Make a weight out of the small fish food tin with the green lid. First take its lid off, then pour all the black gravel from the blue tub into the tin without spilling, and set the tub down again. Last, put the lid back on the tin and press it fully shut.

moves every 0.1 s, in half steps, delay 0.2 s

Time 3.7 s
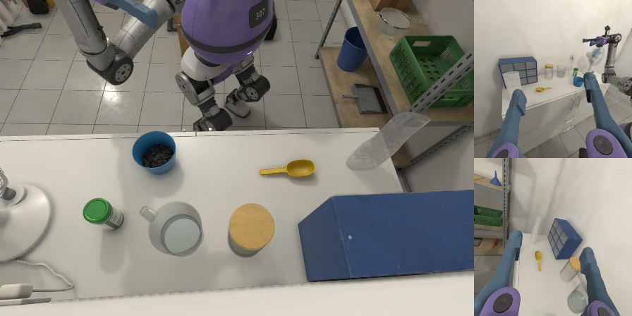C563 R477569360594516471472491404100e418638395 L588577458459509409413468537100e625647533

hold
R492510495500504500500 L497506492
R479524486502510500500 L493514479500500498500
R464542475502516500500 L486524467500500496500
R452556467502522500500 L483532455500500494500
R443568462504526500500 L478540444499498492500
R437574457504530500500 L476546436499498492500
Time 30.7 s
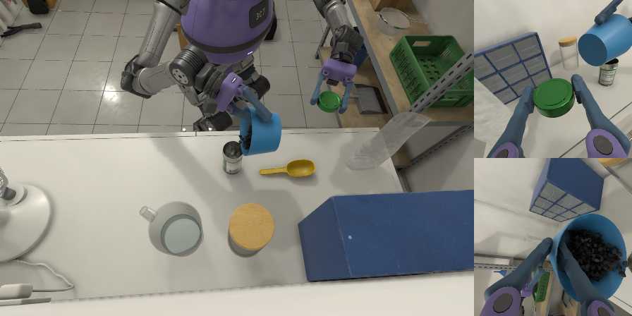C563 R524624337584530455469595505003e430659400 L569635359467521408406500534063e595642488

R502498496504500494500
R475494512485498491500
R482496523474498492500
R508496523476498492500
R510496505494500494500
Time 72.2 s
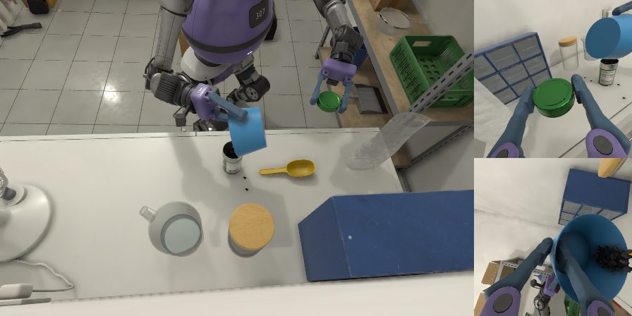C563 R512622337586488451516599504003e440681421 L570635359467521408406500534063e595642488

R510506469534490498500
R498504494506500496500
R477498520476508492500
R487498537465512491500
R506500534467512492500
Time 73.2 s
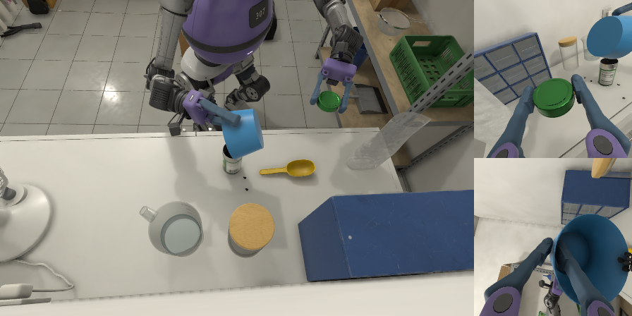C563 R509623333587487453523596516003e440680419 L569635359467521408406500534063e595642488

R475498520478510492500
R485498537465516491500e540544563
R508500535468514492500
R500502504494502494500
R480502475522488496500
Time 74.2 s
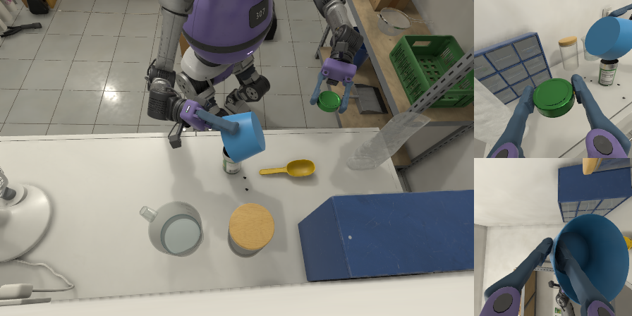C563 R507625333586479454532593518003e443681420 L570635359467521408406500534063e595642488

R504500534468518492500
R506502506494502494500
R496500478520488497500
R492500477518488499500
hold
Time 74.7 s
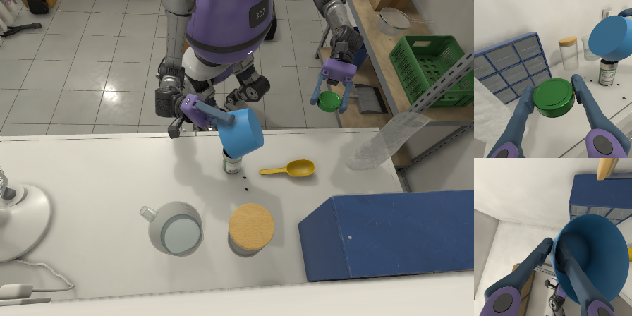C563 R505625335582471452538592509003e447686427 L569635359467521408406500534063e595642488

R502500500502500500500
hold
hold
R510496501499500510500
R520494501499500520500e477484478
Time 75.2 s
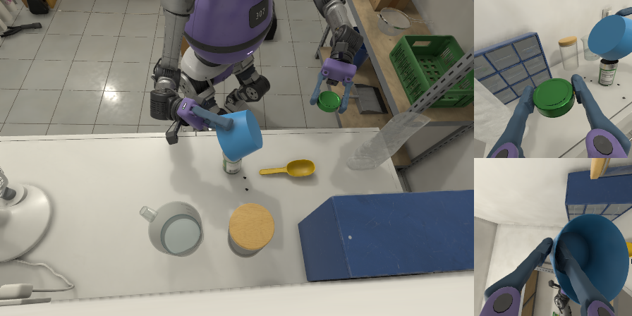C563 R505625334584473452537592513003e446685426 L569635359467521408406500534063e595642488

R530492504500500530500e464474465
R538492505499500538500
R544494505499500546500
R548498505496500552500
R548504505496500552500
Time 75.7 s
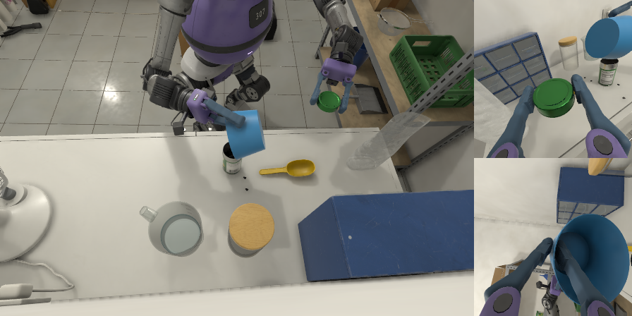C563 R514623335588499452508599511003e436676415 L569635359467521408406500534063e595642488

R548508505496500552500
R548510505496500552500
R546508505496500550500
R530490506494498550500
R506472506493494548500
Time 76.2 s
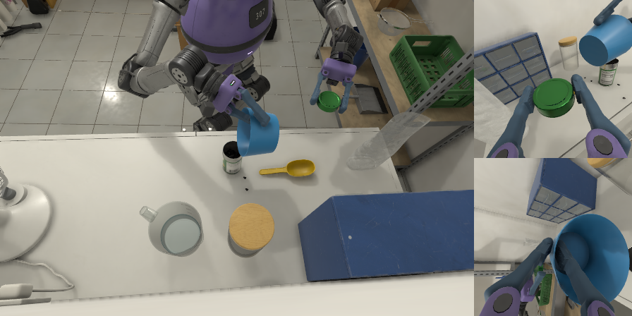C563 R527625336578539451460591507003e430653395 L569635359467521408406500534063e595642488

R467476510489490545500
R437492516487486545500
R423520517487484547500
R419546516487484547500 L500500500
R417568516487484547500
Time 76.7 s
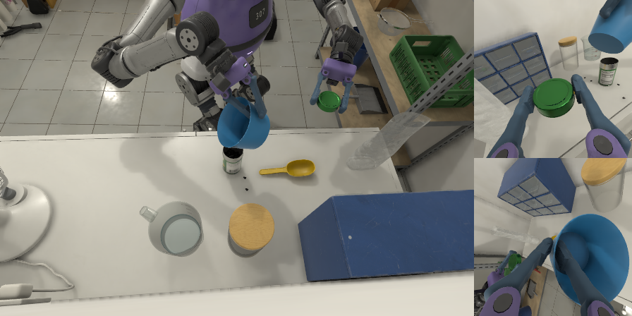C563 R517623339559564451424565493003e422632390 L569635359467521408406500534063e595642488

R413580514487484547500
R413586512487486547500
R413590510487486545500
R413592510489486545500
R413592510489488543500
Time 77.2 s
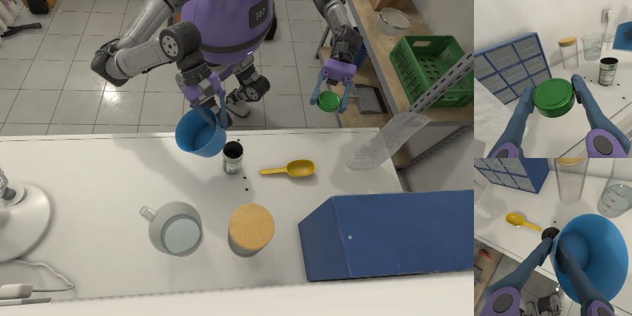C563 R491646343533579448406521472003e416647401 L569635359467521408406500534063e595642488

R413590508487488541500
R413586506489488539500
R421576507492492530500
R431562505495496516500
R446544504497498508500
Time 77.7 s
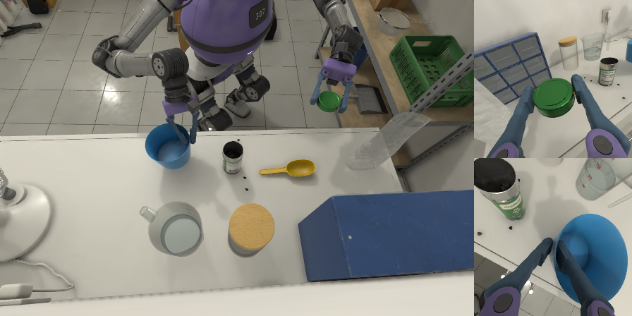C563 R471667345513581443408489462003e407656421 L569635359467521408406500534063e595642488

R462528501
R480518501
R494514502
R500510500
R500506500
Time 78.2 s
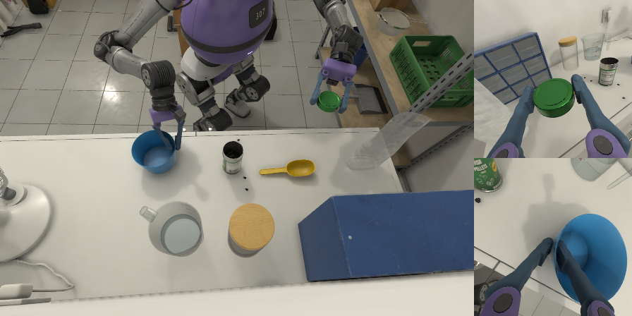C563 R462675345511581443409485462003e405660431 L569635359467521408406500534063e595642488

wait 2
R500500500
hold
R500502500500500500540
R500502500500500500540
R500500500500500500540
R500500500500500500540
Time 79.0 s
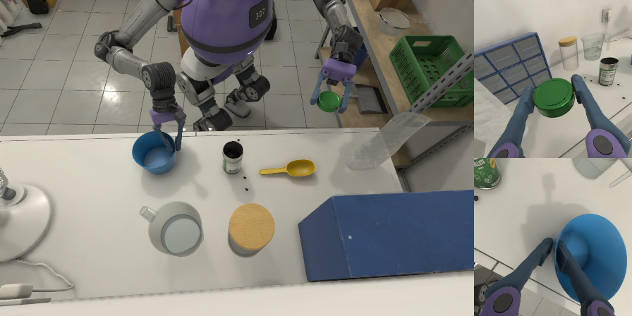C563 R462676345511581443409485462003e405660432 L569635359467521408406500534063e595642488

R500500500500500500540
R500500500500500500524
hold
hold
R500498502
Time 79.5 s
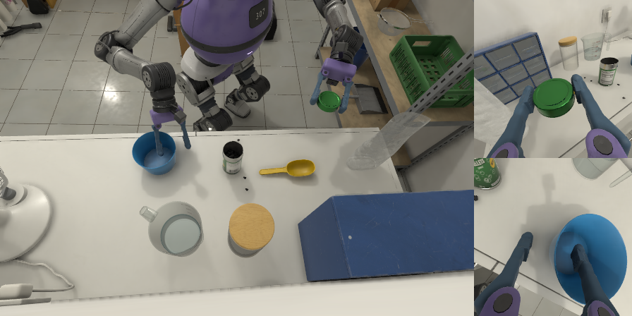C563 R462676345511581443409485462070e405660432 L569635359467521408406500534063e595642488

R499484510
R496468522
R496452534
R503440542502498500500
R536440535504490500500
R571448521504484500500
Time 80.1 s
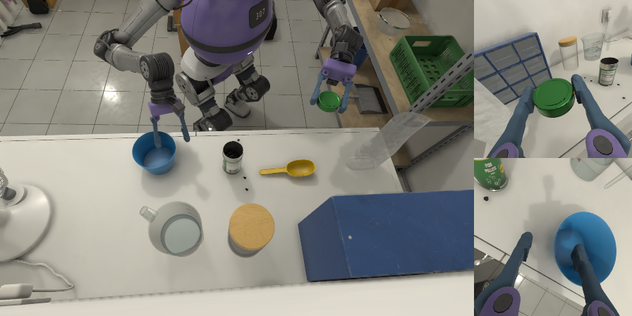C563 R462666352512581443409486461070e404659432 L569635359467521408406500534063e595642488

R589454512506480500500e510450411
R595458511508478501500e513436405
R595460511506478500500
R597460511506478500500
R597458511506478500500
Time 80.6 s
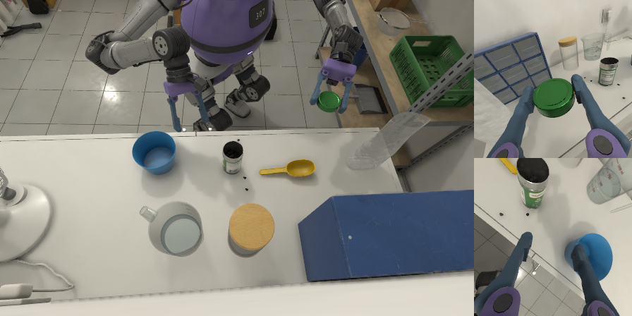C563 R482654356520584449417487446070e407645409 L569635359467521408406500534063e595642488

R596458509506478498500
R595458511508478499500
R595460511508478499500
R596458509506478498500e554334470
R596458509506478498500e570360479
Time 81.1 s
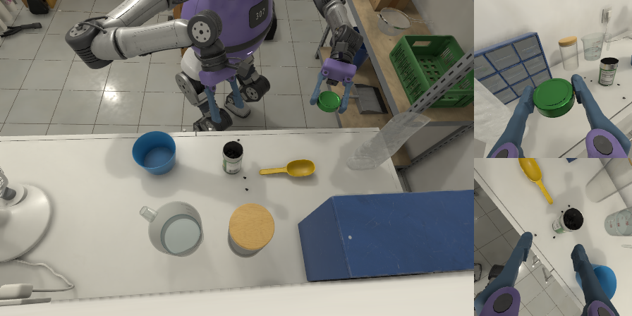C563 R508643359527587459429490430070e416606390 L569635359467521408406500534063e595642488

R597460511506478498500e577388485
R599458511506476498500e581410490
R599458511508476497500
R600458509508478497500
R598460509506478498500
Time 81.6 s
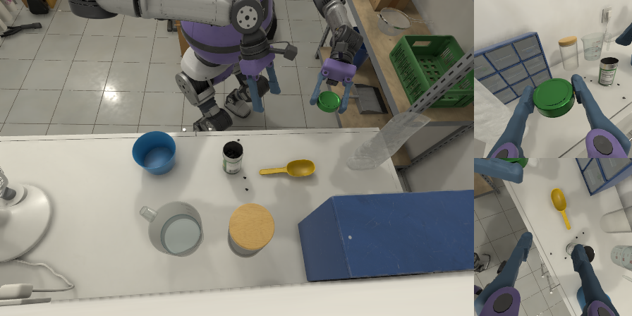C563 R534632362534589470445493417070e438576386 L570635359467521408406500534063e595642488

R593460511504478498500
R586462510504480498500
R572468507504484498500
R554478506504488498500
R536486505502492498500
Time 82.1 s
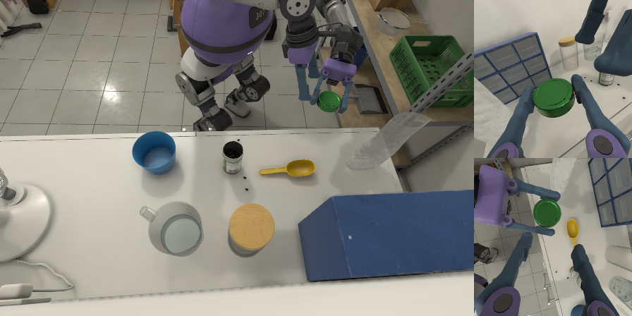C563 R559622365538591482461498408070e460567386 L569635359467521408406500534063e595642488

R518492501500496498500
R506496500500498498500
hold
hold
R504514496500500500518e505510492
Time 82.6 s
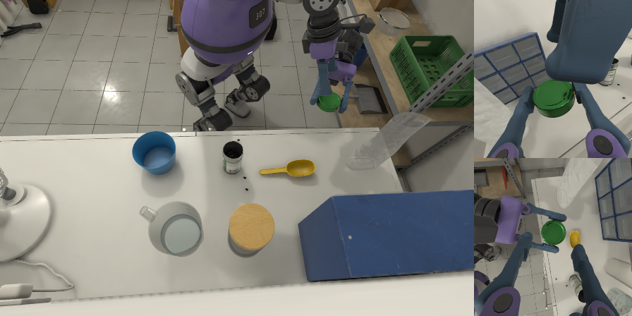C563 R565619366540591486466500406070e464566386 L569635359467521408406500534063e595642488

R511528493
R517544489
R521554489
R521556491
R521550491
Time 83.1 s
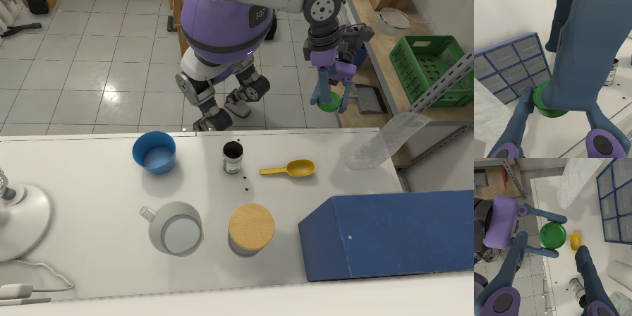C563 R569628364539591486466500406088e468569384 L569635359467521408406500534063e595642488

R517538493
R512528495
R506514498
hold
hold
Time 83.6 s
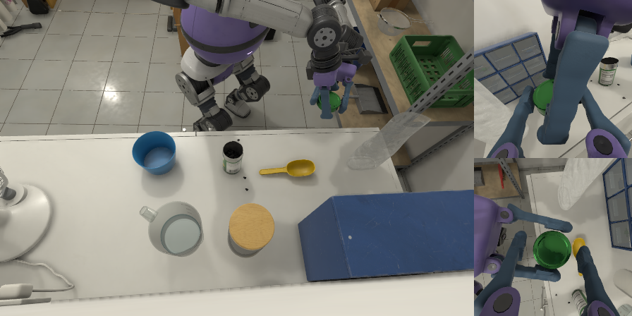C563 R573637363540591486466500406088e473572383 L569635359467521408406500534063e595642488

hold
R500500500500500500460
R500500500500500500460
R500500500500500500460
R500500500500500500460
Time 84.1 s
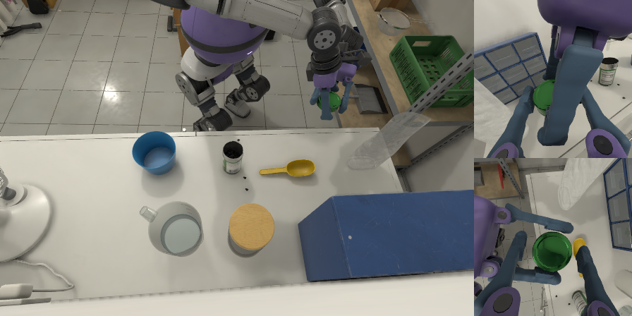C563 R573637363540591486466500406069e473572383 L569635359467521408406500534063e595642488

R500500500500500500490
R500500500500500500490
R500500500500500500490
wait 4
L500500500500500500527
hold
hold
hold
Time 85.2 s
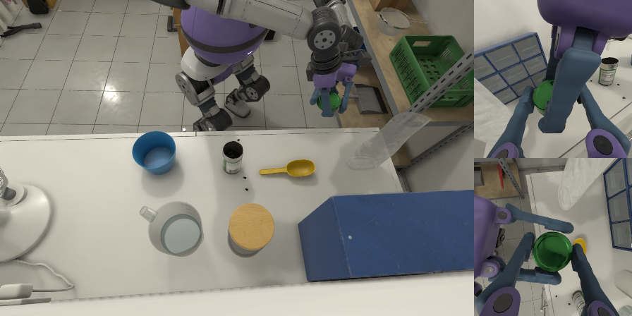C563 R573637363540591486466500406063e473572383 L569635359467521408406500534071e595642488

hold
hold
R497498490 L502498506
R490494473 L507496517
R475496462e477516490 L512494529
R453500457e457520489 L513492541
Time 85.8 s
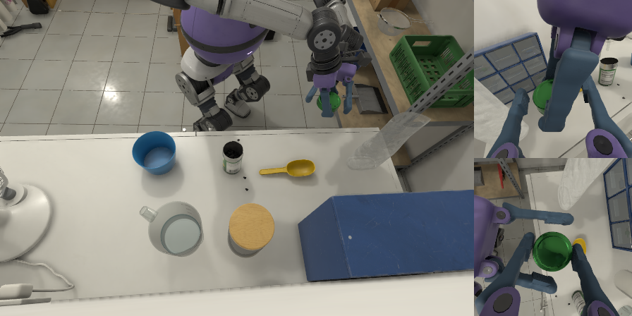C563 R572637361540591486466500406063e472572383 L570635360467521408406500534090e597642489

R431504461500504500500e436516494 L515490545
R414508472500512500500e422514499 L515490543
R405514483500520500500 L511492537
R402518491500526502500 L510494527
R402518495500528502500 L507494517
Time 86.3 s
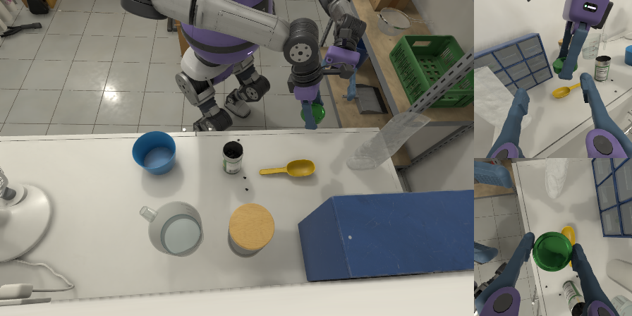C563 R555638351539590483461500408063e454577381 L574633371467521408406500533090e605647498

R402518495500530502500
R400520495500530502500
R400520495502530502500e415562516
R402518497502532502500
R402518497500532502500
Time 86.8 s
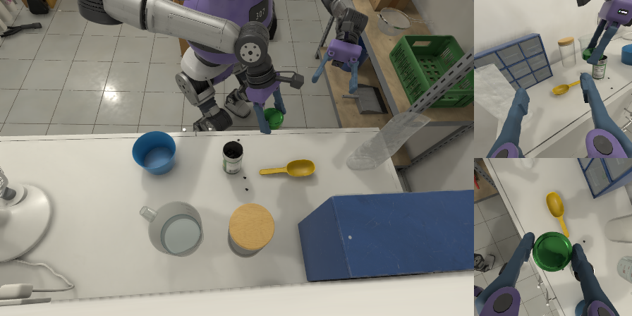C563 R528643350533590473438500422063e430588385 L575632374467521408406500534090e606647500

R408518498500528502500
R418516496500526502500
R434514495500522502500
R452510497500516502500
R470504498500510502500
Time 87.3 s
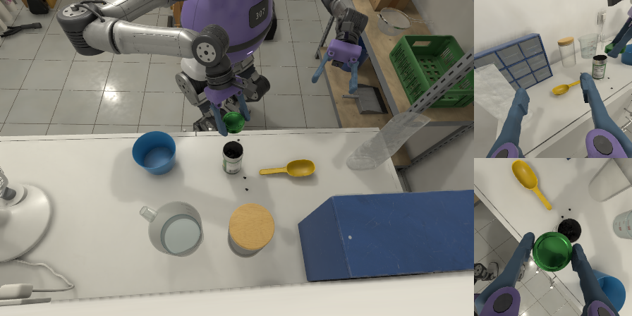C563 R504647349526590466420501440063e414616392 L575632374467521408406500534090e606647500

R486500499
hold
hold
R507504488
R514506477
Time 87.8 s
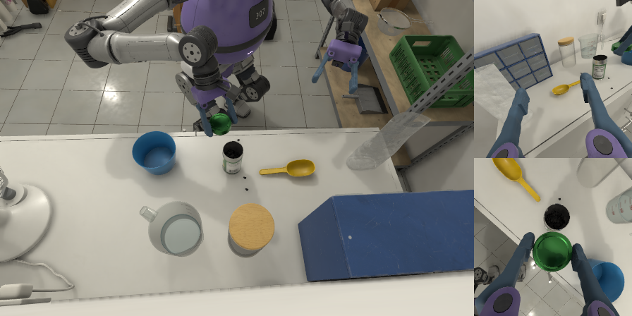C563 R498648349523591464416500445063e413621394 L575632374467521408406500534090e606647500

R522508465
R527510456
R529512454
R529514458
R520518471
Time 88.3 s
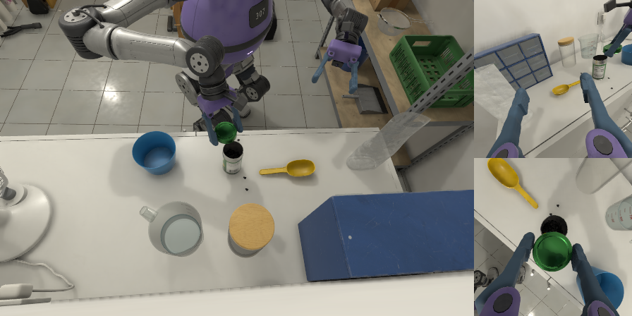C563 R504651340523591465416500445063e418603389 L575632374467521408406500534090e606647500

R509524485
R502520494
R502514498
R500510500
R500510500
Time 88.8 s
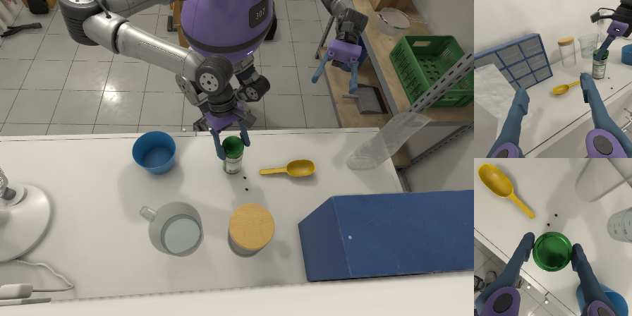C563 R507656335523591464416500445063e422597387 L575632374467521408406500534090e606647500

R500510500
R500510500
R500512500
R500518500
R500524500e500510498
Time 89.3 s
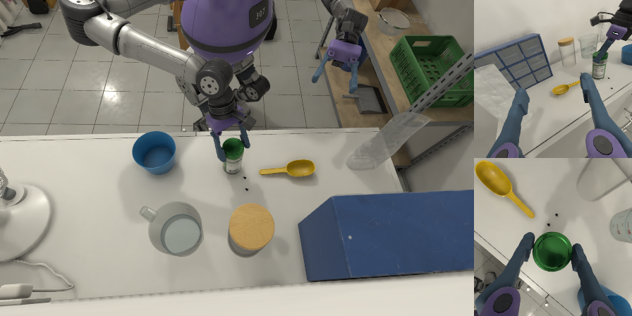C563 R508657335523590464416500445063e422597387 L575632375467521408406500534090e606647500

R498528500
R496534500
R496536500
R498526500
R498526500
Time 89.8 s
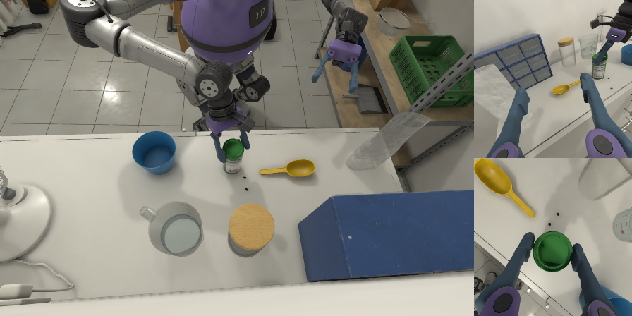C563 R508661335524590464416500445063e422599387 L575632375467521408406500534090e606647500

hold
hold
hold
hold
hold
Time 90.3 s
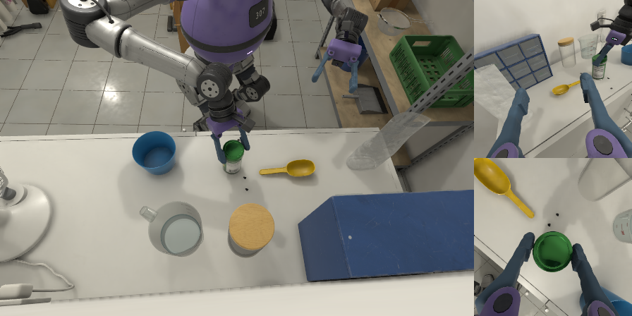C563 R508661335524590463416500445063e422599387 L575632375467520408406500534090e606647500

R498522500
R498520500
R498510502
R498496502
R494480498
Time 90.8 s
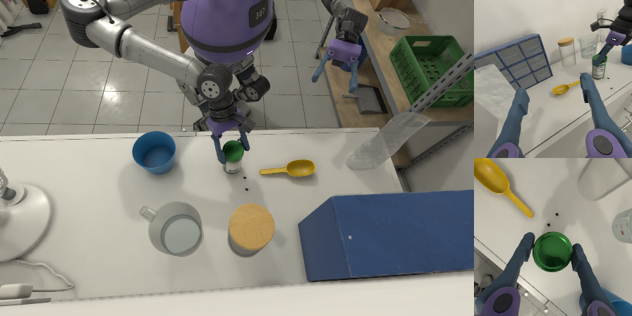C563 R507661335523590463416499445063e422599387 L575632375467520408406500534090e606647500

R488462493502502500500
R477448488500504500500
R461444481500508500500
R440454470500512500500
R422468462500516500500
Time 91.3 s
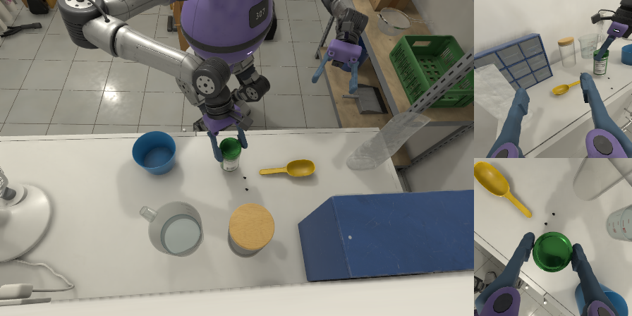C563 R503653333522591464415500447063e419603389 L575632374467521408406500534090e606647500

R415478460500518500500
R415478458500518502500
R415478458498518502500
R413480458498518502500
R411486460500518502500e493524510
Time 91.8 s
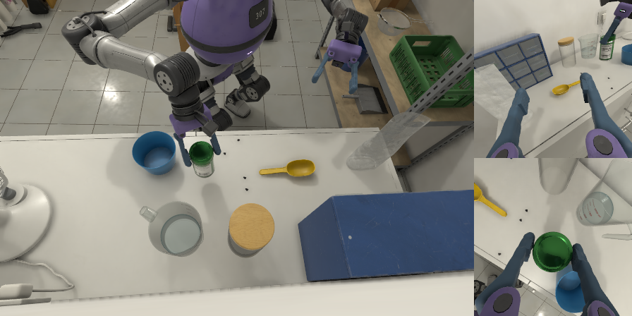C563 R480644321517591461408501462063e414620393 L575632374467521408406500534090e606647500

R411488460500518502500
R410492462500520502500
R408496461498520500500
R408502461498520500500
R410506462498520502500
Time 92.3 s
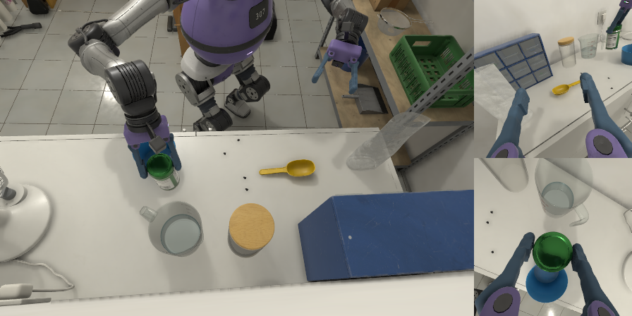C563 R458642312510591460403500476063e413626395 L575632374467521408406500534090e606647500

R415512458500518502500
R417518454500516502500
R421524450498516502500
R429530449498516502500
R445538456498512502500
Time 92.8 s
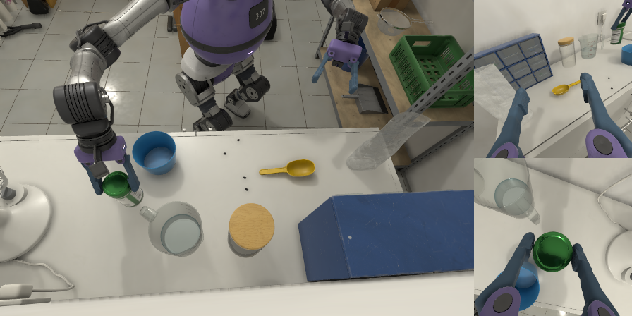C563 R433648299503591458400501494063e413625395 L575632374467521408406500534090e606647500

R460542469498508502500
R477538482
R491528489
R496518496
R498512500
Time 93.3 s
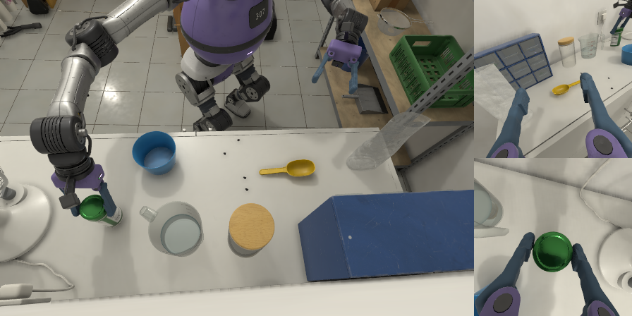C563 R423658291500591458400500500063e414621393 L575632374467521408406500534090e606647500

R500508500
R500504500
R500500500
hold
hold
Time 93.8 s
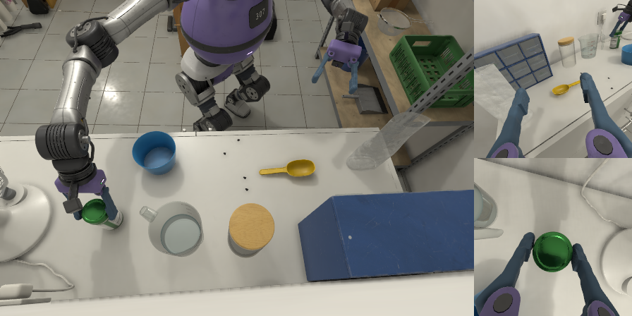C563 R423661291500591458400500500063e414621393 L575632374467521408406500534090e606647500

R500500500500500500529
R500502500
hold
hold
R500500500
R502496502
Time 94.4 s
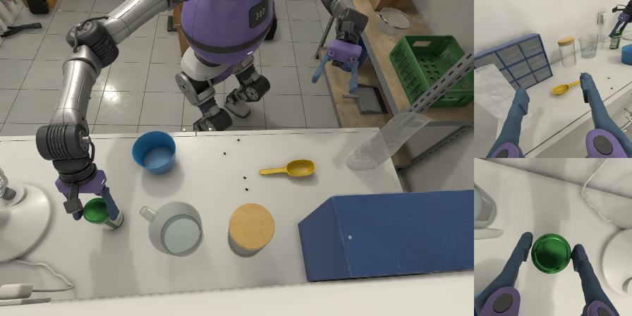C563 R423661291500591458400500500091e414621393 L575632374467521408406500534090e606647500

R501484508
R501470514
R501452520
R498436526
R500424532
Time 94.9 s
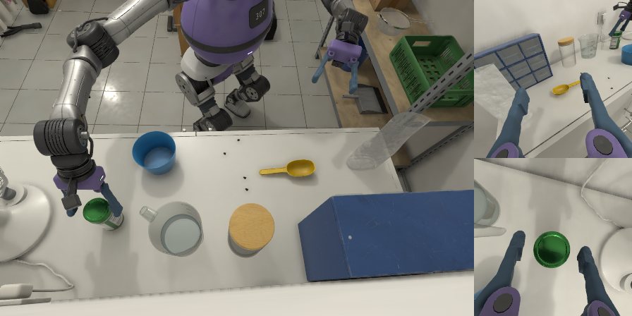C563 R423654294500591457400500500092e413624394 L575632374467521408406500534090e606647500

R500422534
R500426530
R500436526
R501452520
R501468512
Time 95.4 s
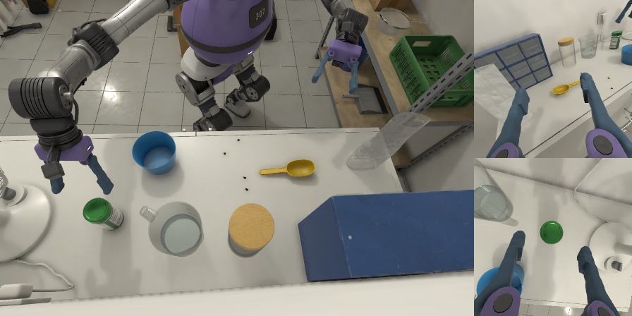C563 R423636301500590457400500500092e412624395 L575632374467521408406500534090e606647500

R502484506
hold
hold
hold
hold
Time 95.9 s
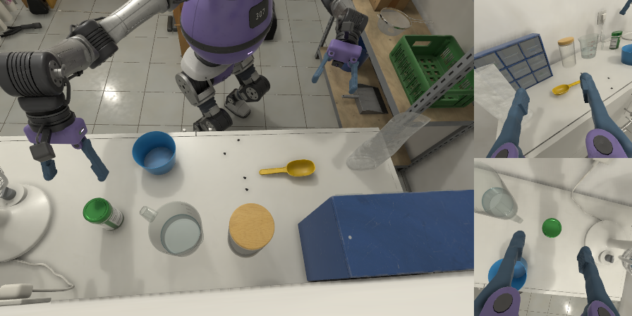C563 R423630304500591458400500500092e413622394 L575632374467521408406500534090e606647500

hold
hold
hold
hold
hold
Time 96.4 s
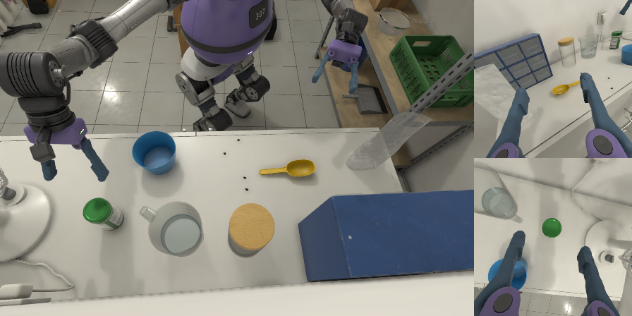C563 R423630304500591458400500500092e413622394 L575632374467521408406500534090e606647500

hold
hold
hold
hold
hold
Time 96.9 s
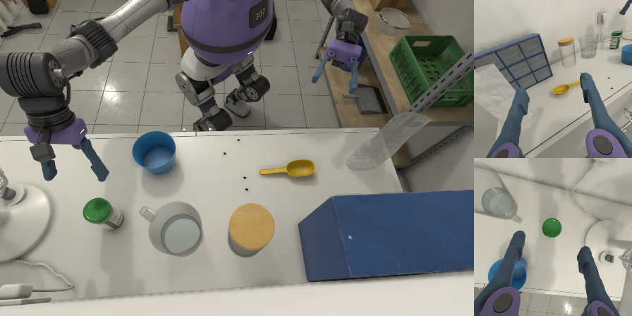C563 R423630304500591458400500500092e413622394 L575632374467521408406500534090e606647500

done
